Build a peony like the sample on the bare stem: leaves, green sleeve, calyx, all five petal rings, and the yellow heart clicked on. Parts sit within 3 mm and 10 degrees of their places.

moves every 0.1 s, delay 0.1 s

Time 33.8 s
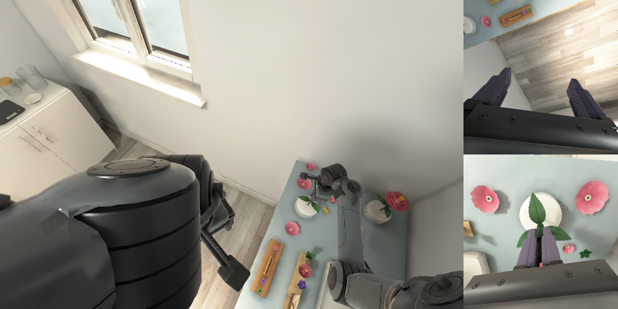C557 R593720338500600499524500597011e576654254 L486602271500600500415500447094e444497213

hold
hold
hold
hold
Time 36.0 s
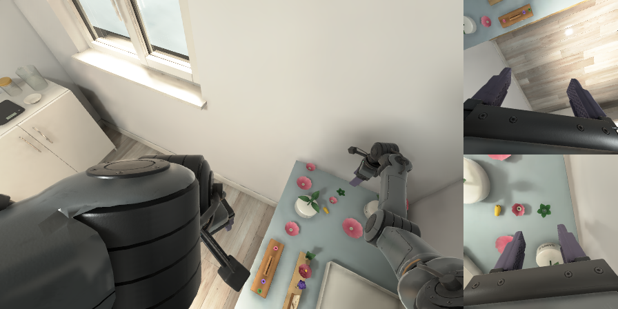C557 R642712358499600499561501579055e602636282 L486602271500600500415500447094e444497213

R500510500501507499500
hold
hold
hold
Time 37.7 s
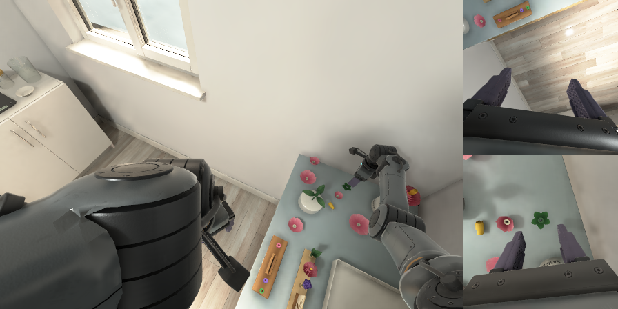C556 R644719355500600500569500572055e604634280 L487605268500600500415500447094e443498211

R500519500e500520500 L500519500e500519500
R500519500e500520500 L500519500e500520500
R500518500e500520500 L500518500e500520499
R500514500e499521499 L500514500e500518496
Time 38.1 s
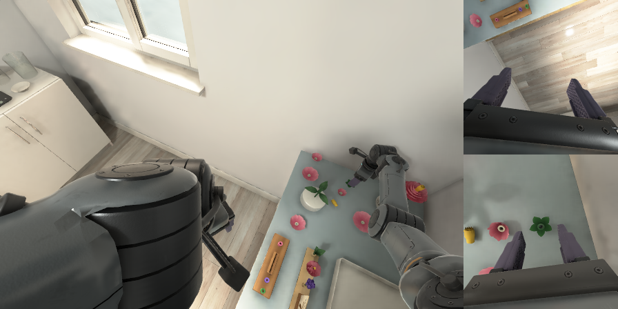C556 R644718356500600500570500572055e603634282 L487604269500600500415500448094e443497213

R500508500e499515498 L500508500e500512496
hold
hold
hold
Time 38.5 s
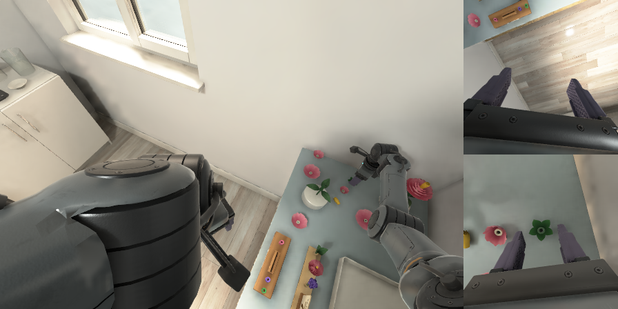C556 R645714355500600500569500572055e605634280 L488600267500600500415500447094e445496209

hold
R500501500
R500505500
R500510499499500500500 L500500500
R500511498
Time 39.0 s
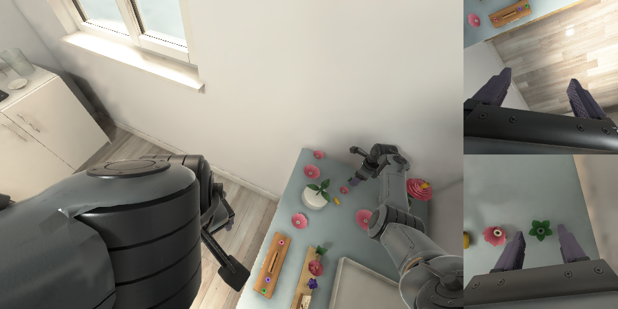C556 R645715355500600500569500572055e605633280 L488601267500600500415500447094e445496209

R501509499
R500508500
R500506501
hold
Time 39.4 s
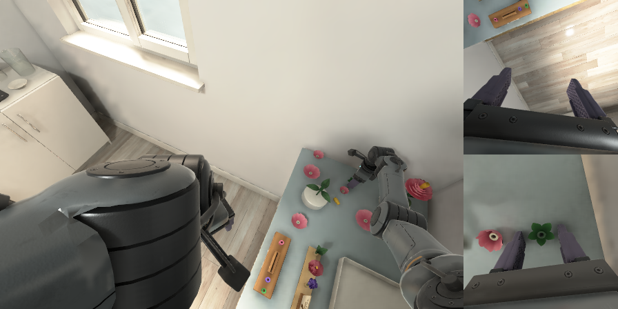C556 R645719355500600499569501572055e606631282 L488601267500600500415500447094e445496209

hold
R500500500500500500497
R500501499500500500496
hold
hold
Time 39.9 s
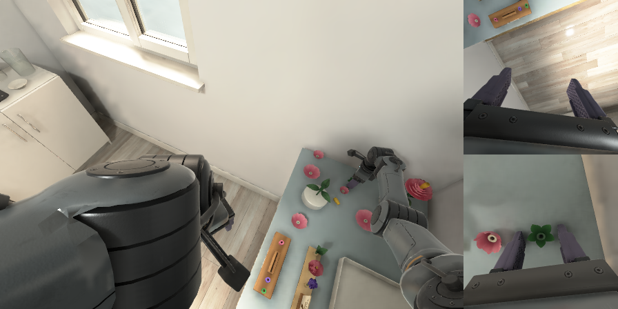C556 R645720355500600499569500572055e606631282 L488601267500600500415500447094e445496209

R499500500500500500497
hold
R500500500500500500497
hold
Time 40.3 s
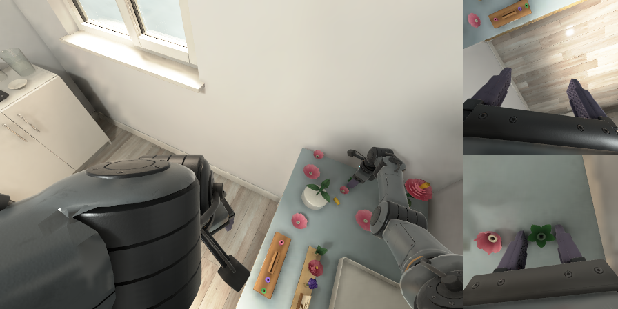C556 R645720355500600499569500572048e606631282 L488601267500600500415500447094e445496209

R500500500500500500497
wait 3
R500498500 L500498500
R500492500e500491500 L500492500e500492500
R500484500e501482501 L500483500e500483500
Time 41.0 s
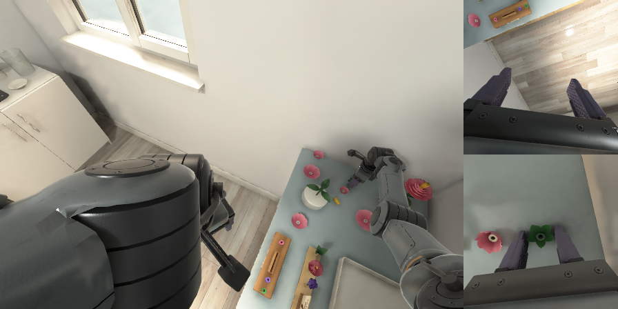C556 R645719355500600499569500572046e606632282 L488600267500600500415500447094e445496209

R501476501e500479500 L500477501e500478499
R500474500e499482498 L500475500e500478498
R499478499e499481499 L500477500e500479499
R500480500e500480500 L500479500e500479500
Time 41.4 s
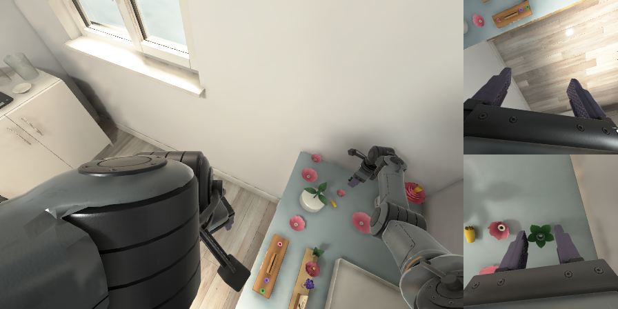C554 R644712365500600499569500573046e605627291 L488593277500600500415500447094e445490218

R500481501e500479501 L500481500e500480501
R500485500e501477503 L500486500e500482503
Re502485503 Le500489504
hold
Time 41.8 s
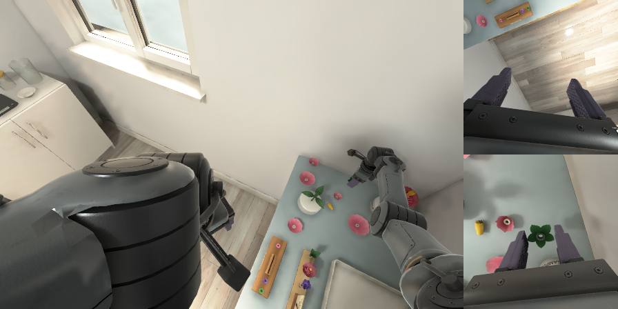C556 R645719359500600499569500573046e606632286 L488600270500600500416500446094e446496212

hold
hold
hold
R499489500500499500500 L500499500
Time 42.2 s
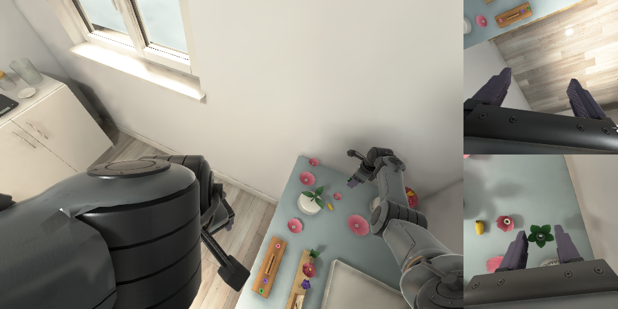C556 R648720357500600499570500572046e608631284 L490601270500600500415500447094e447496212

R495478499500498500500
R484471494500497500500
R471468488500495500500
R462469483500495500500
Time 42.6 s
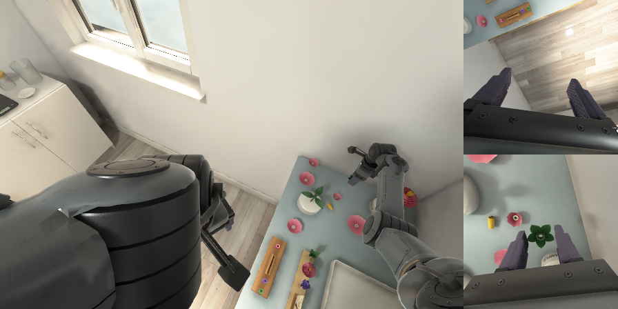C556 R642710355500600500567500575046e604637279 L490601270500600500415500447094e447496212

R460471482499495500500
R459472482499494500500
R458472483499494500500
R457473483499495501500
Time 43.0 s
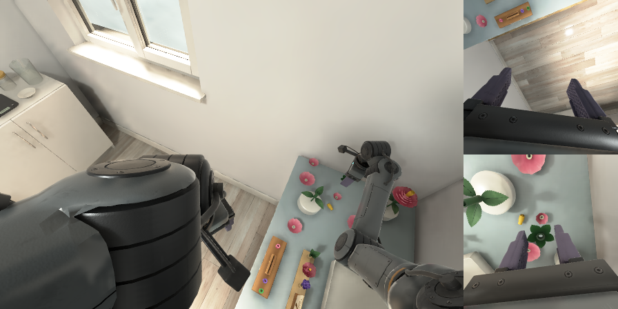C556 R625697348501600500560499580046e587647270 L490601270500600500415500447094e447496212

R456475483500495501500e459506490
R455483482500494500500e461505486
R455493482499494500500
R465502486499495501500
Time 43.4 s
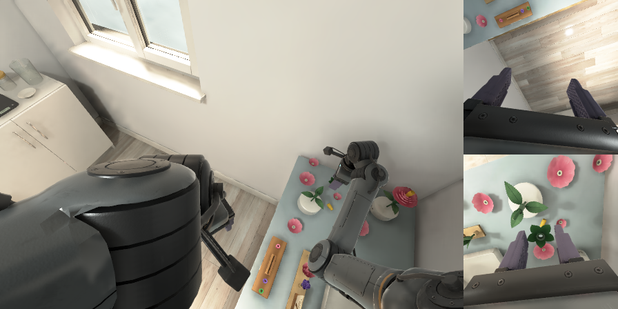C556 R606688340501600501553499585046e569650264 L490601270500600500415500447094e447496212

R477506491499495501500
R489505495
R496502498500499500500
hold
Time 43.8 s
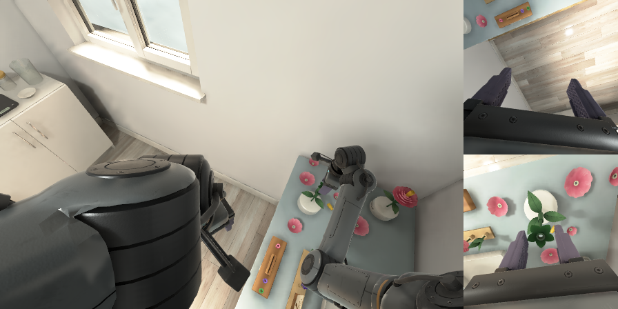C556 R597690336500600500548500588046e563652258 L490601270500600500415500447094e447496212

hold
R500502501
R500504502
R500505501
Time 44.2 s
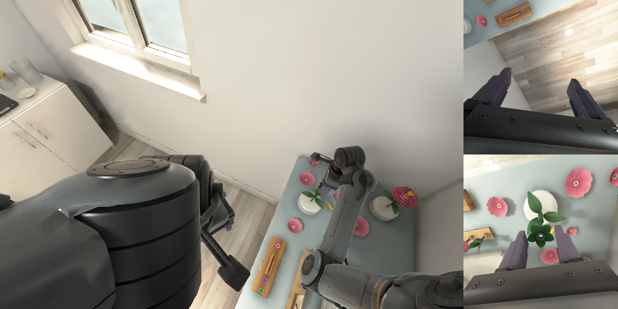C556 R597690337500600500548500588046e563652258 L490601270500600500415500447094e447496212

R500507500
R500511500
R500514500
R500520500
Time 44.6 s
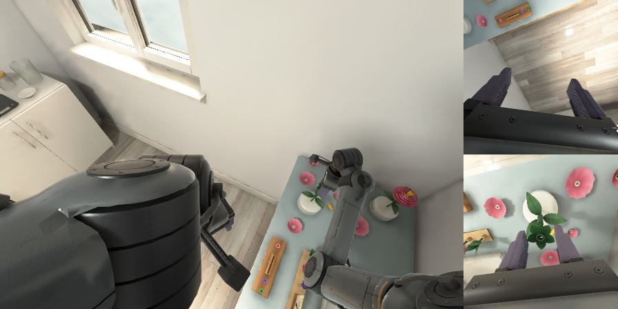C556 R597694337500600500548500588044e565652257 L490601270500600500415500447094e447496212

R500524500500500500497
R500519500
R500510500501500500514
R500504500
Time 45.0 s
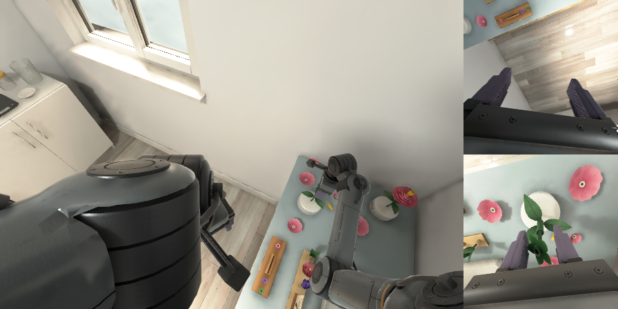C556 R597703337500600500548500588043e569653255 L490601270500600500415500447094e447496212

hold
hold
hold
hold
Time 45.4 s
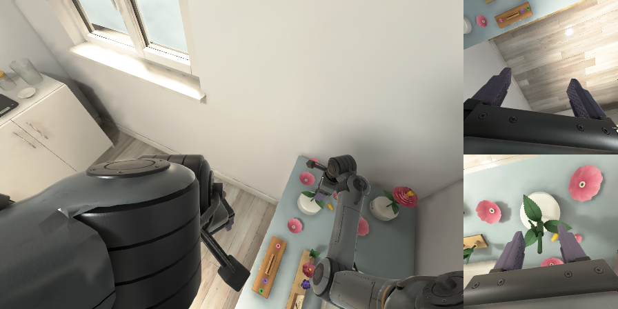C556 R597703337500600500548500588057e570653254 L490601270500600500415500447094e447496212

hold
hold
R500489500
R500478500
R500473500e484497512
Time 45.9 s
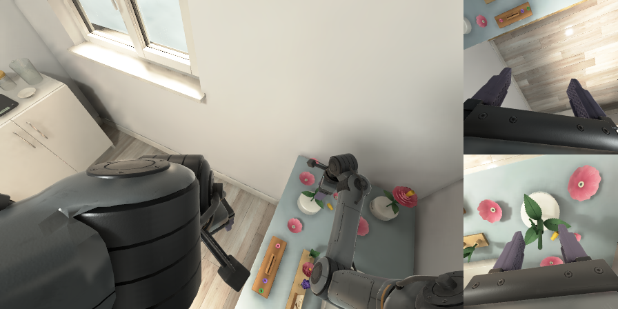C556 R597700337500600500548500588057e569653254 L490601270500600500415500447094e447496212

R500473500500499500500e484497511
R499480500505496500500e486499500
R499489499510493500500
R497495497512490499500
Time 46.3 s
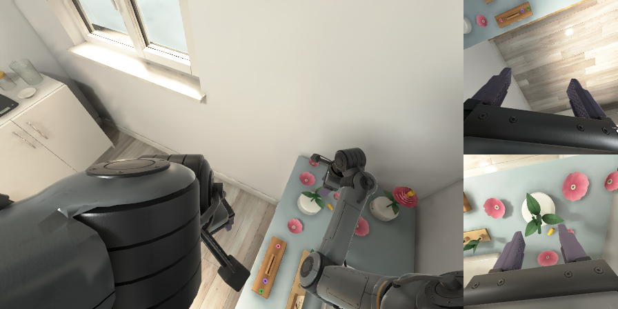C556 R597690337500600506545495589057e562652257 L490600270500600500415500447094e447496212

R497497496513488498500
R497499495512487497500
R497500495511487496500
R497500495511486495500
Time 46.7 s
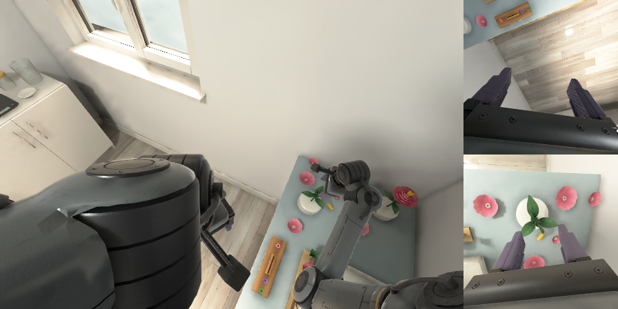C556 R595688335501597525527476593057e557652248 L490600270500600500415500447094e447496212

R497501494510486494500
R498501494509486493500
R499500494508486492500
R498500494508486491500e558497457
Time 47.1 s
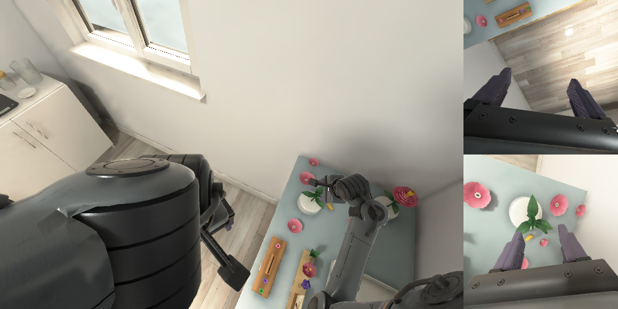C556 R594689332504592539503461592057e562654235 L490600270500600500415500447094e447496212

R497501494508486491500
R498502493507486491500
R496502494507486490500
R496502495506486489500
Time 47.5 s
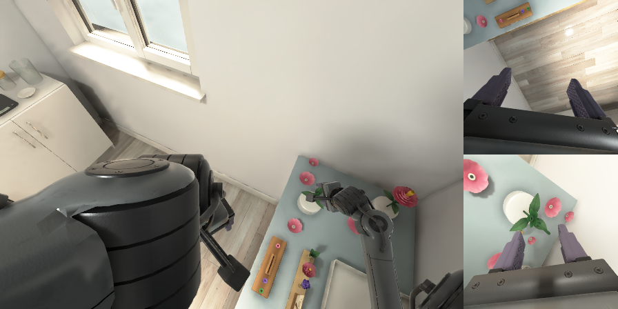C556 R590689332507586550476453585057e588650218 L488601270500600500416500446094e446496212

R498504495506487489500
R498505497506487489500
R500507497505487488500
R501508499505488488500
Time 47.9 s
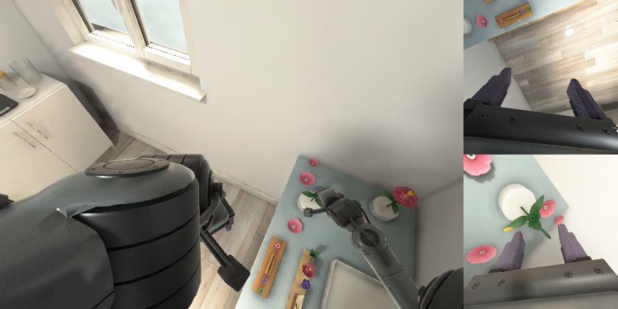C556 R592691328511580559452452574057e613638210 L490601270500600500415500447094e447496212

R501508501505488487500
R501508502504488487500
R501507503504488486500
R501507503504489486500
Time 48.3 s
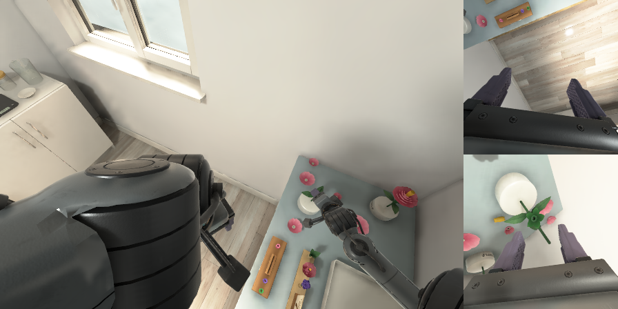C556 R592695328514573566431460560057e624632214 L490600270500600500415500447094e447496212

R501508503503489486500e509497514
R501508503502489486500
R502507503502490485500
R501508502502490485500
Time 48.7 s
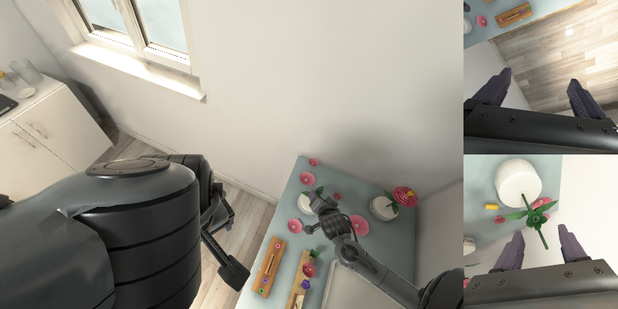C556 R593698329518567572414475545057e628630220 L490600270500600500415500447094e447496212

R500508503502490485500
R501507503502490485500
R501507502501491486500
R501507501500495491500
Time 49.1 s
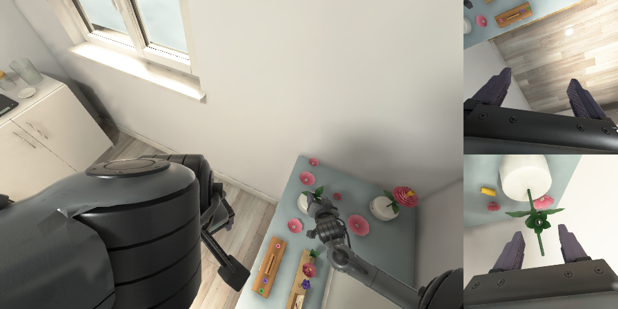C556 R593701331521560577405495530057e628632224 L490600270500600500415500447094e447496212

R500506501
hold
R500501500500500500500
hold
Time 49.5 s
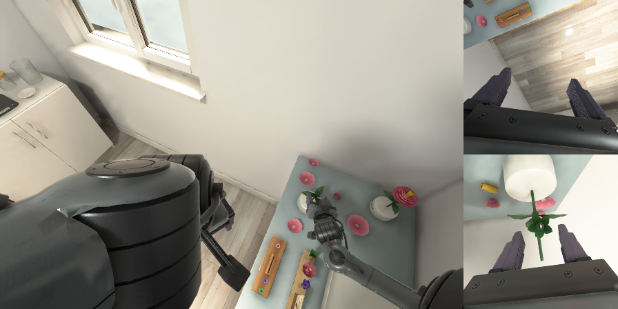C556 R593703331522559578404500527057e627633226 L490600270500600500415500447094e447496212

hold
R501503504
R502506508
R503507510
R503508510
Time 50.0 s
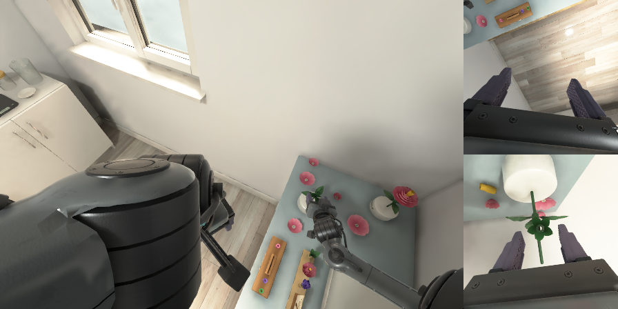C556 R591705334521559578404500526057e625634229 L488601270500600500416500446094e446496212

R503508510
R503506508
R502503504
hold
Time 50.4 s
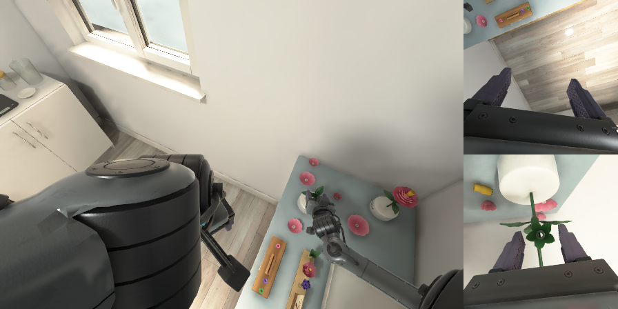C556 R595708337522559577404500527057e625635230 L490600270500600500415500447094e447496212

R500500500
R500500500501500500497
hold
R500500500500500500500
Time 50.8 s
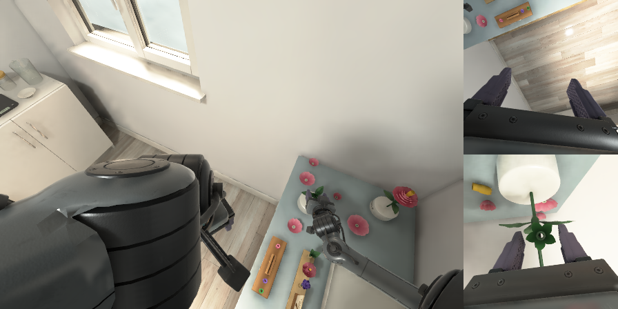C556 R595708337522559578404500527057e625635230 L490600270500600500415500447094e447496212

hold
R500500500500500500497
hold
R500500500500500500497
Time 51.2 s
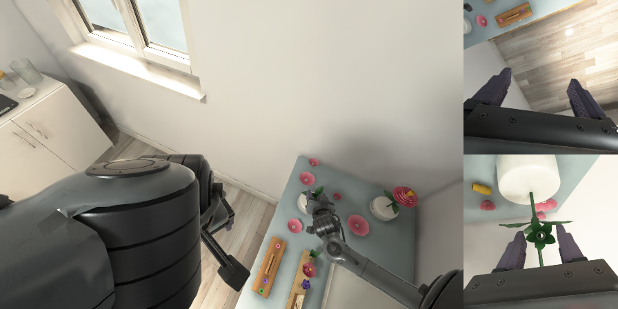C556 R595708337522559578404500527051e625635230 L490600270500600500415500447094e447496212

R500500500
R500500500500500500497
hold
hold
